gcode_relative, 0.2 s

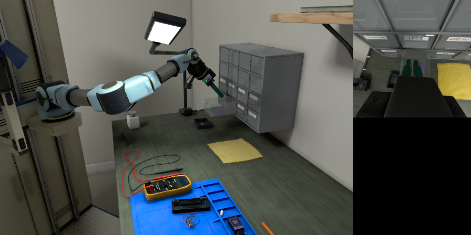R 582 -743 184, 54 -39 -75, -69 -71 -13, 8. Camera -512 -1164 541, 79 48 -37, 50 -86 -4

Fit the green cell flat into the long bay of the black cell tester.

G91 G1 X2.3 Y-0.5 Z-1.3 A6.6 B3.2 C1.1 S8.8
